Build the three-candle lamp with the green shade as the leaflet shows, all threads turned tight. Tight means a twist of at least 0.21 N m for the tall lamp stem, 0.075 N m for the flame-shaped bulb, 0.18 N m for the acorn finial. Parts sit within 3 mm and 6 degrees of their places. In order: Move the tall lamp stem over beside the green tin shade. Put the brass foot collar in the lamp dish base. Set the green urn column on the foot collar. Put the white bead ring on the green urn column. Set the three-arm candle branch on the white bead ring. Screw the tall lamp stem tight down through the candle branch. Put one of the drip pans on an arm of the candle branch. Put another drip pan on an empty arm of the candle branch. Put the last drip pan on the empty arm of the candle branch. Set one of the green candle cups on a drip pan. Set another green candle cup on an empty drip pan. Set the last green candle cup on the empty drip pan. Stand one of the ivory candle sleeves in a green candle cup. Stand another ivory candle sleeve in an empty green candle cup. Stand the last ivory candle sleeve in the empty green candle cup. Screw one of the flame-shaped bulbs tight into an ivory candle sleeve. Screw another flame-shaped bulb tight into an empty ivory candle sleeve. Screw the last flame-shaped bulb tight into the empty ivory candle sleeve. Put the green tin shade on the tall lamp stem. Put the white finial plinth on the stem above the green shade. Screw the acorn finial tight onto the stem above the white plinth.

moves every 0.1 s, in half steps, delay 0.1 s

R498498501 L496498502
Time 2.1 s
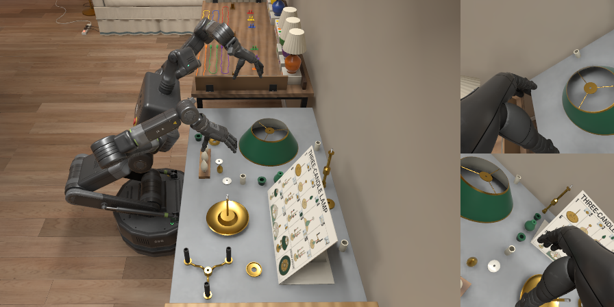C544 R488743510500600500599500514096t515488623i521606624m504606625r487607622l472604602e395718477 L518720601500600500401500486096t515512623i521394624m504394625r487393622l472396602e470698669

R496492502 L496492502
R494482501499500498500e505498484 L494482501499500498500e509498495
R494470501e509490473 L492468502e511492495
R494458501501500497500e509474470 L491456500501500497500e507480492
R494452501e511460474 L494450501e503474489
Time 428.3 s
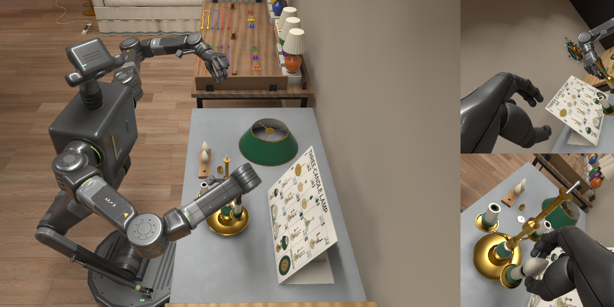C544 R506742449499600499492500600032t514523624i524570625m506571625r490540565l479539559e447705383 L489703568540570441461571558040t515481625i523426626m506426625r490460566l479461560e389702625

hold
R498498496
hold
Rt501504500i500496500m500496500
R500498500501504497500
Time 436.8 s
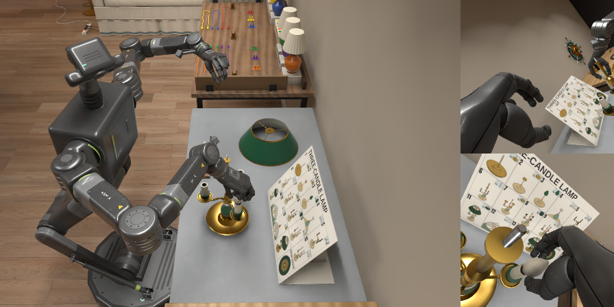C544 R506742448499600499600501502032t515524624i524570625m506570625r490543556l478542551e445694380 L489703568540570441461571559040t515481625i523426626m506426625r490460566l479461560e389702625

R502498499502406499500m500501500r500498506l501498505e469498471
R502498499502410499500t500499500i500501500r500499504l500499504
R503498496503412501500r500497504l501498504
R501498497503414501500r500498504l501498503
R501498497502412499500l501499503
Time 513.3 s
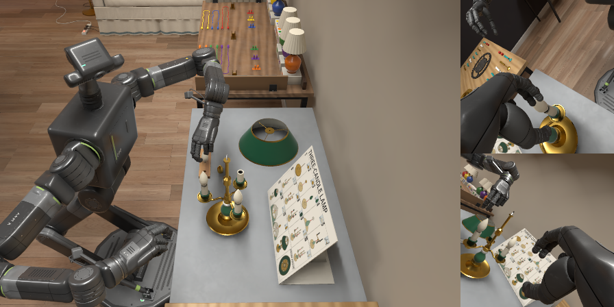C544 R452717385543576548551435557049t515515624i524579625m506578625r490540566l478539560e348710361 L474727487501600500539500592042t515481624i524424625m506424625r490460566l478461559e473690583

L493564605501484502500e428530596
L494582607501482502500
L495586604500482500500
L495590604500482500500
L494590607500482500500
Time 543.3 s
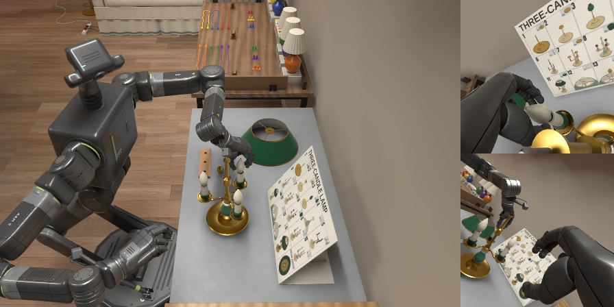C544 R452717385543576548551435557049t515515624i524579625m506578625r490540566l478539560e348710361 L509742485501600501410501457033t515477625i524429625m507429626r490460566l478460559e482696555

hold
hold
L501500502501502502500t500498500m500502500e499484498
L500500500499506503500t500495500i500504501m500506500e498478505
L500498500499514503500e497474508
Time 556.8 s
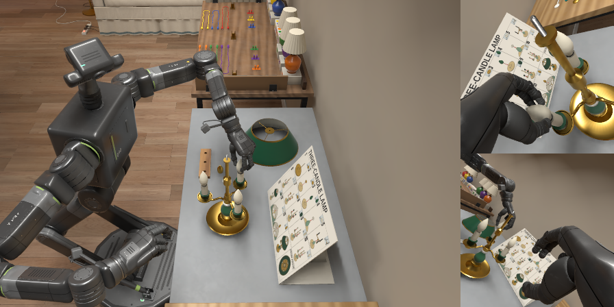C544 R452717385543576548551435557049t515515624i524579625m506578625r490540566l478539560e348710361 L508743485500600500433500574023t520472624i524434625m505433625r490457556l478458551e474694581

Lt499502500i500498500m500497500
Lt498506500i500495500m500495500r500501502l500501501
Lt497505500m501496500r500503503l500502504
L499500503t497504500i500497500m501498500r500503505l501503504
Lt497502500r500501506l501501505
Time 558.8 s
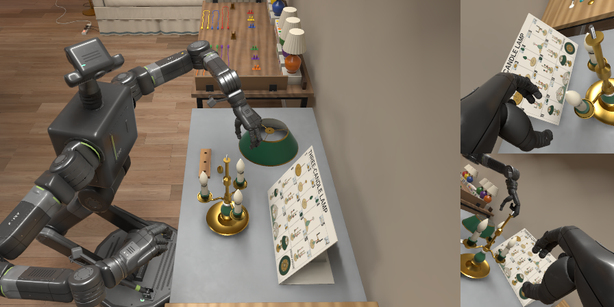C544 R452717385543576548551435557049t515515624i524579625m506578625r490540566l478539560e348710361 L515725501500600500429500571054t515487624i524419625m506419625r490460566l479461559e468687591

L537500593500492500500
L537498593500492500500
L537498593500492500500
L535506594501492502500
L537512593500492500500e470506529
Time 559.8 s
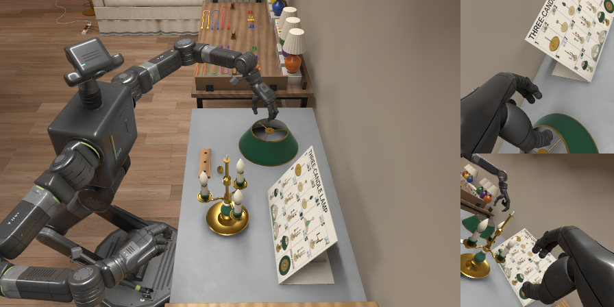C544 R452717385543576548551435557049t515515624i524579625m506578625r490540566l478539560e348710361 L533735550499600500420500560054t515487624i524419625m506419625r490460566l479461559e451695609

L536596592502492499500
L535594590500492500500
L531590583499492498500
L527574569
L521558554502496499500e511516490
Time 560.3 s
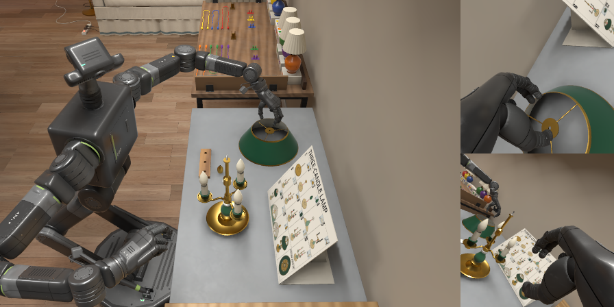C544 R452717385543576548551435557049t515515624i524579625m506578625r490540566l478539560e348710361 L542759574499600500416500555054t515487624i524419625m506419625r490460566l479461559e450704610

L515534533
L507518519500498500500
hold
L501502502
hold
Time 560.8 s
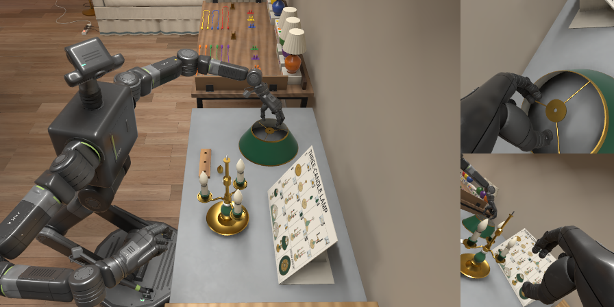C544 R452717385543576548551435557049t515515624i524579625m506578625r490540566l478539560e348710361 L546769583499600500415500553054t515487624i524419625m506419625r490460566l479461559e452707608

hold
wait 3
L501498497
hold
hold
hold
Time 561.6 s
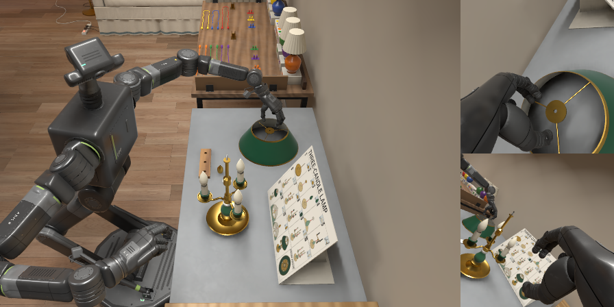C544 R452717385543576548551435557049t515515624i524579625m506578625r490540566l478539560e348710361 L546769582500600500415500553054t515487624i524419625m506419625r490460566l479461559e452707608

L498498496t500499500
L498498492t501494500i500503500m500502500r500500499l500500499
L497502486502498499500t500499500i500501500r499500500l500500501
L494508480m500501500r500500501l500500501
L494520485r500500501
L498530492
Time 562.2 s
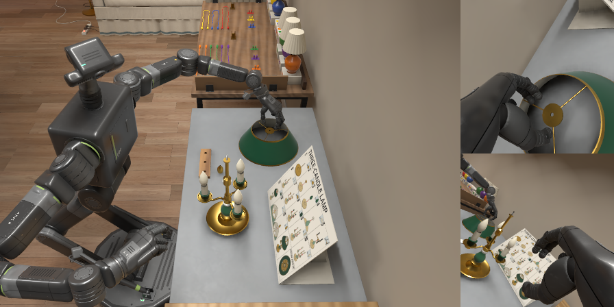C544 R452717385543576548551435557049t515515624i524579625m506578625r490540566l478539560e348710361 L545769580500600501415500552050t515485624i524420625m506420625r490460566l479461560e451706608

L501536497
L502532499l500500499
L500522500
L498512501
hold
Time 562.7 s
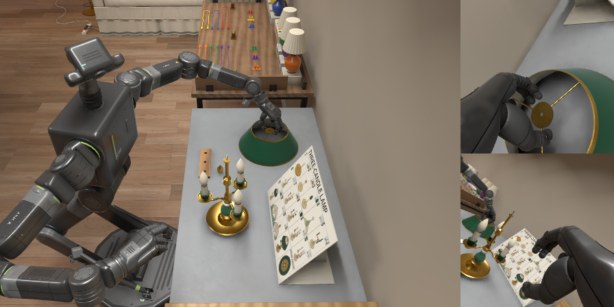C544 R452717385543576548551435557049t515515624i524579625m506578625r490540566l478539560e348710361 L545777578500600500415500552051t515486624i524420625m506420625r490460567l479461560e452710607

hold
hold
Lt500495500i500505500m500505500
L503500501
Lt500495500m500505500
L500498500500498500500t500496500i500504500m500505500
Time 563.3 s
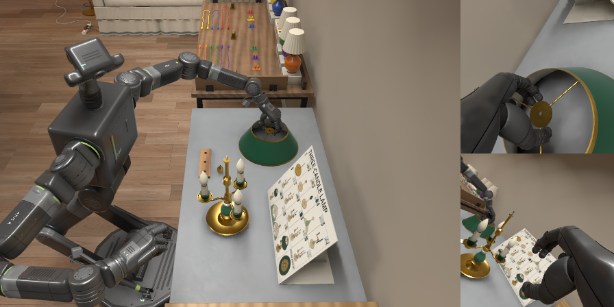C544 R452717385543576548551435557049t515515624i524579625m506578625r490540566l478539560e348710361 L545778578500600501415500552044t515483624i524424625m506424625r490460567l478461559e452710607

Lt500496500i500504500m500505500
L500498500499502498500i500504500m500505500
Lt500501500i500504500m500499500
L500500500500498500500t501496499i499500500m500502499r500500499
Lt501490499i500502500m500504499r500500497l500500498
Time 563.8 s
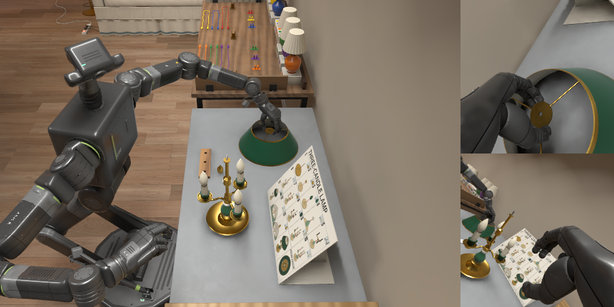C544 R452717385543576548551435557049t515515624i524579625m506578625r490540566l478539560e348710361 L545778578501600500415501552038t515481624i524428625m506427626r490460567l478461559e452710607

L498500501500500500500t501486497i500504499m500506498l501500497
L500498500t501487498r500500497
Lt501487498i499506499m500508498r500500497l501499497
Lr500500497
Lr500500497l500499498
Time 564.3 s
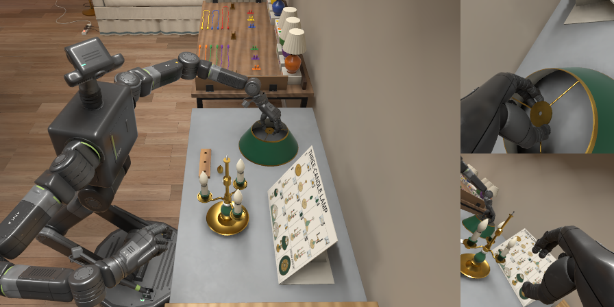C544 R452717385543576548551435557049t515515624i524579625m506578625r490540566l478539560e348710361 L545778578501600500414500552036t515479624i524428625m506428625r490460562l479460555e452710607

Lr500500497l500500498
hold
L501494502m500507498r500499497l500499498
L500482500
L500462500
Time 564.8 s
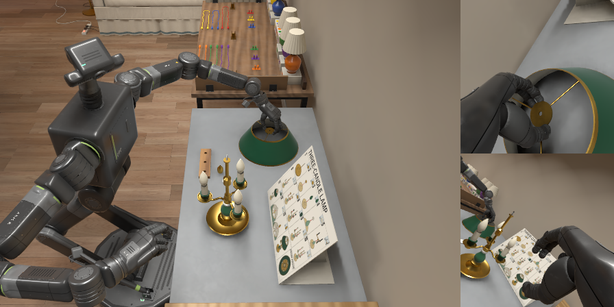C544 R452717385543576548551435557049t515515624i524579625m506578625r490540566l478539560e348710361 L545777578500600500414500552036t515479624i524428625m506428625r490459558l479459552e452710607

L498438496r500499499l500499499
L496416488e492464511
L492402475500502500500e492460511
L484394461r499499499e489462510
L477394442501504502500e492466506
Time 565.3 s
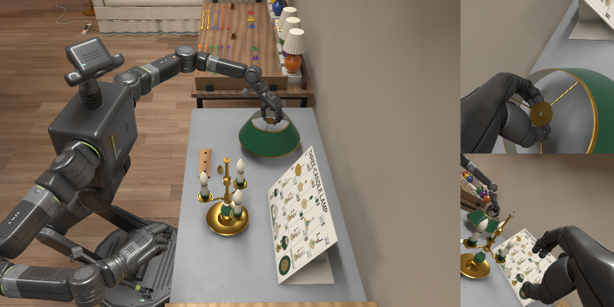C544 R452717385543576548551435557049t515515624i524579625m506578625r490540566l478539560e348710361 L544759575501600500415501552036t515479624i524428625m506428625r490458557l478458551e450703610

L472390429e501466502
L468396420498504501500e504468498
L467394418498504501500
L466392416500506500500
L466394416
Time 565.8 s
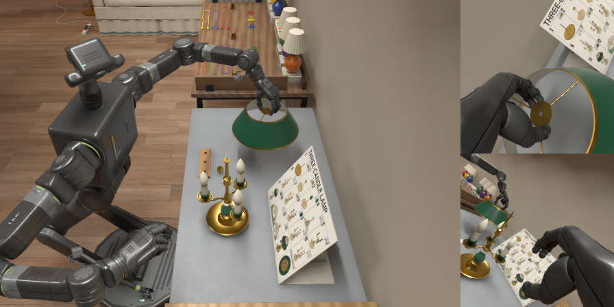C544 R452717385543576548551435557049t515515624i524579625m506578625r490540566l478539560e348710361 L536731555501600500416500555036t515479624i524428625m506428625r490458556l478458551e450694610

L468394415498504501500
L468392415498504501500e531454468
L466394416501506502500e531446459
L466392416500506500500e533446454
L466400416e531448450
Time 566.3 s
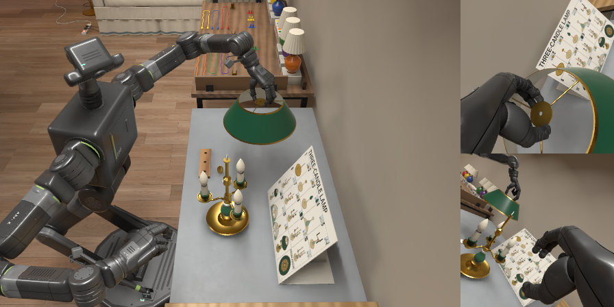C544 R452717385543576548551435557049t515515624i524579625m506578625r490540566l478539560e348710361 L527703533500600501419500559036t515479624i524428625m506428625r490458556l478458551e457683602

L467404418500504500500e528442445
L466420416500506500500e525448444
L467442418e521458449
L468464420498504501500e520468451
L467482418498504501500e518474452
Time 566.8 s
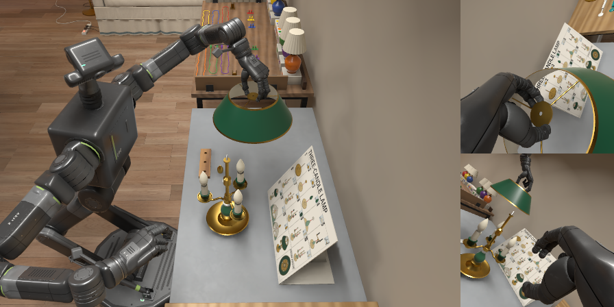C544 R452717385543576548551435557049t515515624i524579625m506578625r490540566l478539560e348710361 L518683511501600500421500561035t515479624i524428625m506428625r490458556l478458551e464670589

L468498420500504500500
L465508419500504500500
L465524419498506501500
L468548420
L469566422500504500500e521508458
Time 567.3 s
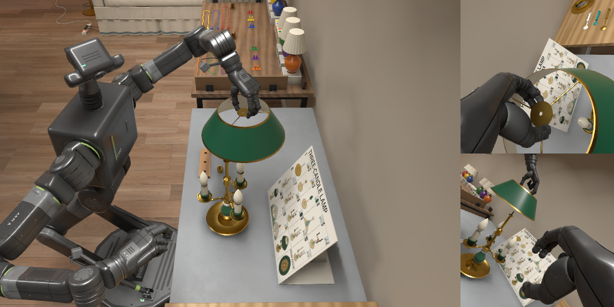C544 R452717385543576548551435557049t515515624i524579625m506578625r490540566l478539560e348710361 L510686488500600500424500565036t515479624i524428625m506428625r490458556l478458551e469666576

L468578424500504500500e521512458
L471576434e520516460
L478564448498502501500
L485544467
L492524484500502500500
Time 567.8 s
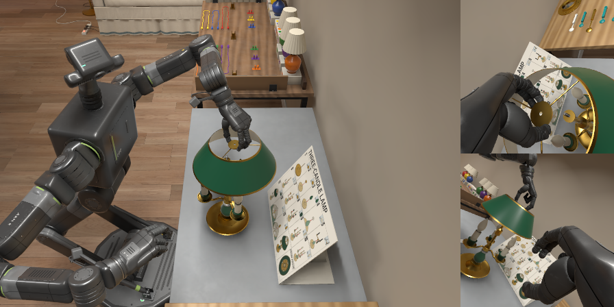C544 R452717385543576548551435557049t515515624i524579625m506578625r490540566l478539560e348710361 L503705471500600500425500567035t515479624i524428625m506428625r490458556l478458551e475670566

L496508497
L498500501
hold
hold
hold
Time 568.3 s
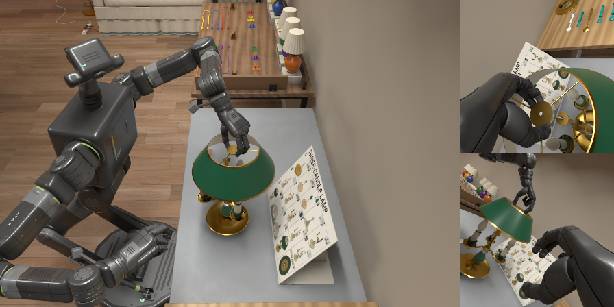C544 R452717385543576548551435557049t515515624i524579625m506578625r490540566l478539560e348710361 L502707469500600500426500567035t515479624i524428625m506428625r490458556l478458551e476671564

hold
L500496504
hold
hold
hold
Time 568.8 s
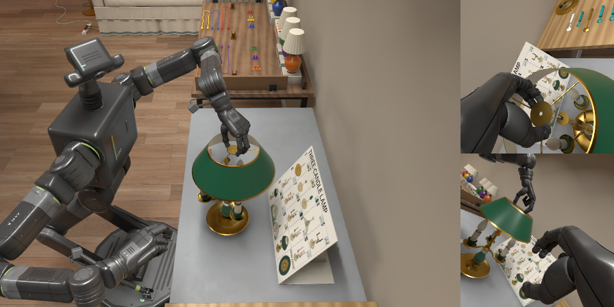C544 R452717385543576548551435557049t515515624i524579625m506578625r490540566l478539560e348710361 L502707469500600500426500567035t515479624i524428625m506428625r490458556l478458551e476671564

L496498502
L494498501
L491500500
L488500499498500501500
L488500499
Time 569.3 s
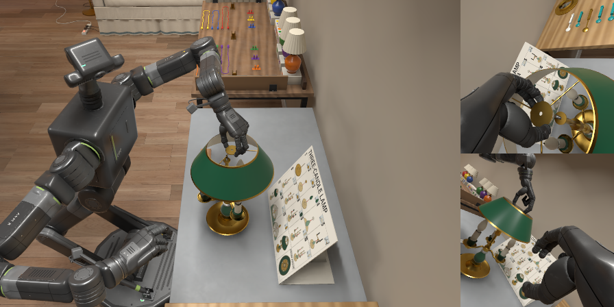C544 R452717385543576548551435557049t515515624i524579625m506578625r490540566l478539560e348710361 L501708469500600500426500567035t515479624i524428625m506428625r490458556l478458551e476671564

L491500500
L491502500
L491504500498502501500
L491504500
L494502501498500501500
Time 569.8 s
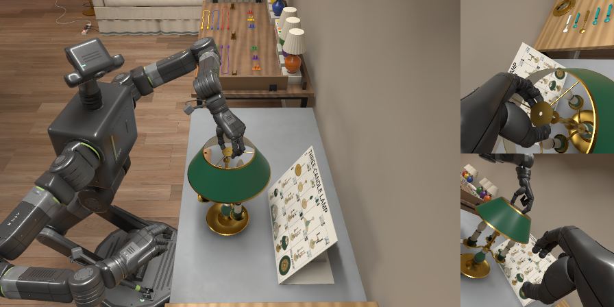C544 R452717385543576548551435557049t515515624i524579625m506578625r490540566l478539560e348710361 L498709468499600499426500568035t515479624i524428625m506428625r490458556l478458551e476672564

L494502501
L494504501
L494504501
L496504502
L499502503
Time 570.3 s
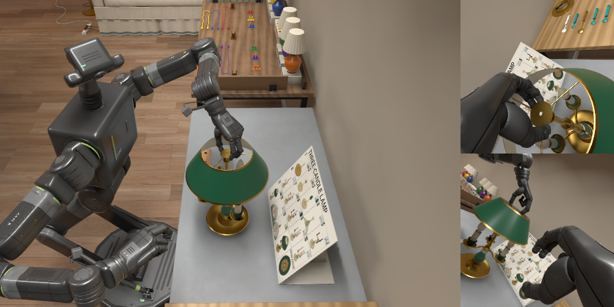C544 R452717385543576548551435557049t515515624i524579625m506578625r490540566l478539560e348710361 L497710468499600499426500567035t515479624i524428625m506428625r490458556l478458551e476672564

L501502502
L501502502
hold
L499500503
L499500503
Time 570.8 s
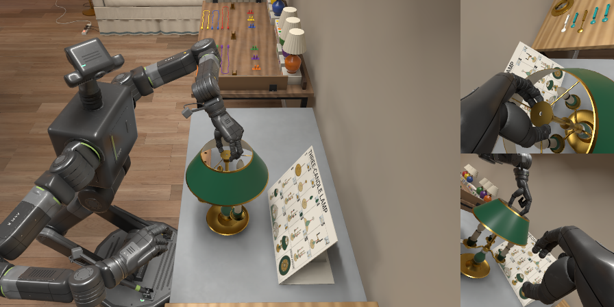C544 R452717385543576548551435557049t515515624i524579625m506578625r490540566l478539560e348710361 L497712468499600499426500567035t515479624i524428625m506428625r490458556l478458551e476673564

L499502503
hold
L501502502
L501504502
L499506503
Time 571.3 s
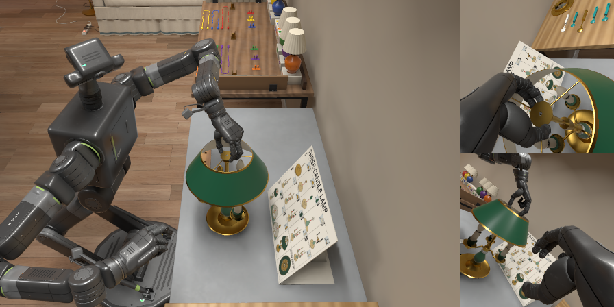C544 R452717385543576548551435557049t515515624i524579625m506578625r490540566l478539560e348710361 L497713468499600499426500567035t515479624i524428625m506428625r490458556l478458551e477673564

L499506503
L499506503
L499506503
L499506503
L501506502
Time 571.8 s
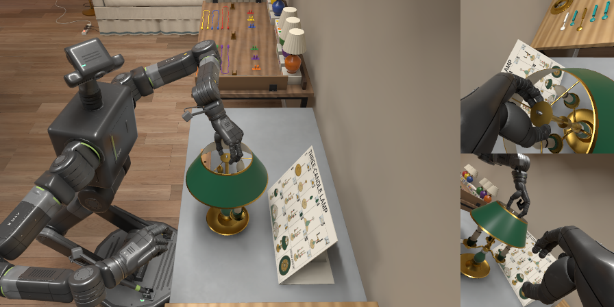C544 R452717385543576548551435557049t515515624i524579625m506578625r490540566l478539560e348710361 L497715468499600499426500567035t515479624i524428625m506428625r490458556l478458551e477675565

L501506502
L499504503
L499502503
hold
hold
Lt499487497i500506499m500506499r500499500
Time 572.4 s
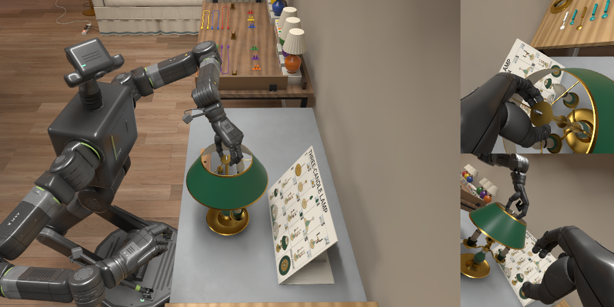C544 R452717385543576548551435557049t515515624i524579625m506578625r490540566l478539560e348710361 L497717468499600499426500567035t515479624i524428625m506428625r490458556l478458551e477676565

hold
hold
L501500502t500494499i499503499m500504499
L501500502498502501500t501500500i499500500m500501500r500501500
Lt501501500i500499500m500499500
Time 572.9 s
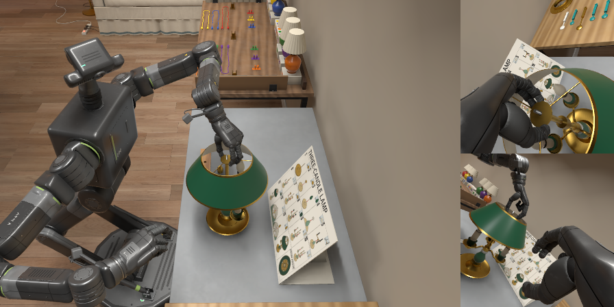C544 R452717385543576548551435557049t515515624i524579625m506578625r490540566l478539560e348710361 L497717468499600499426500568036t514479624i524428625m506428626r490457556l478458551e477676565

L499500503500500500500t501501500i500498500m500498500
L499500503t500502500i500497500m500498499
Lt500503500i500497500m500497499
Lt500507500i500493500m500492500r500501502l501502502
Lm500493500r500501506l500501503
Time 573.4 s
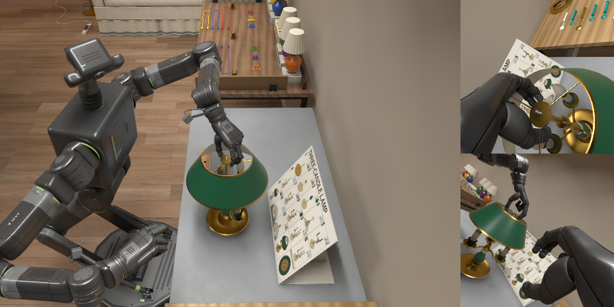C544 R452717385543576548551435557049t515515624i524579625m506578625r490540566l478539560e348710361 L497717468499600498426500568043t514483624i524424625m506425625r490458556l478458551e477676565

Lr500501506l501502505
Lr500501503l500500504
L501496502i500499500r500500502l500501502
L501492502r500500502l500500502
L499476503r500500502e495482496
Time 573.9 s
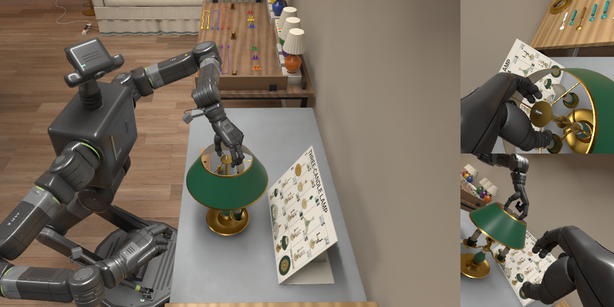C544 R452717385543576548551435557049t515515624i524579625m506578625r490540566l478539560e348710361 L497717468499600498426500568054t514488624i524419625m506418625r490460563l478460557e477676565

L499456503r500500502e493472495
L500438504r500500502l500500501e490466494
L499430507498498501500
L500438518499496503500
L499452532497494504500l501500501
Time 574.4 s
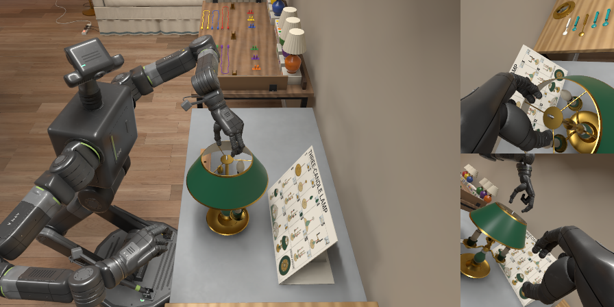C544 R452717385543576548551435557049t515515624i524579625m506578625r490540566l478539560e348710361 L497704469498600498426500567054t514488624i524419625m506418625r490460566l478460559e475670565

L499474555494490505500
L497490573490486507500l501501501
L498508589488484508500
L498526596488484508500e466534592
L498548596489482510500e460542593
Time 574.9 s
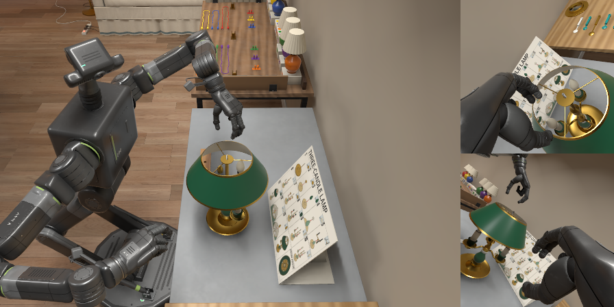C544 R452717385543576548551435557049t515515624i524579625m506578625r490540566l478539560e348710361 L496700485494599490419501558054t514488624i524419625m506418625r490460566l479461560e471671579

L498572596489482510500e451556597
L498590596488482508500e441564596
L498600596488482506500
L497606589488484506500
L497610581489486505500
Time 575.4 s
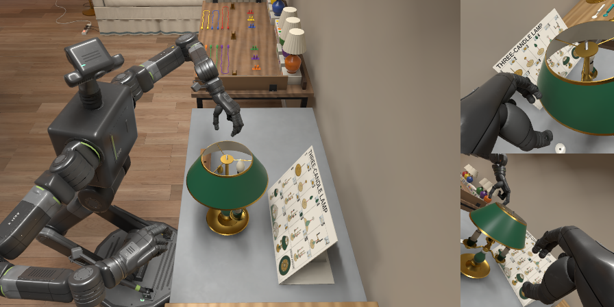C544 R452717385543576548551435557049t515515624i524579625m506578625r490540566l478539560e348710361 L495722510489597478410500544054t514488624i524419625m506418625r490460566l479461560e456686604

L499610564491488505500
L499610541495492503500
L500610522
L500608509500498500500e496522502
L502610504e506526495
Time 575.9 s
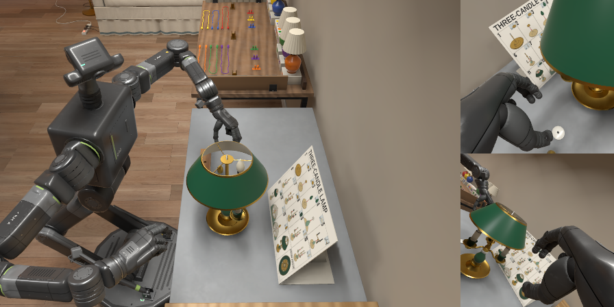C544 R452717385543576548551435557049t515515624i524579625m506578625r490540566l478539560e348710361 L494751521489595471407500538054t514488624i524419625m506418625r490460566l479461560e442699615

L503606501e512532492
L501606502
L501602502
L500590500
L500572500
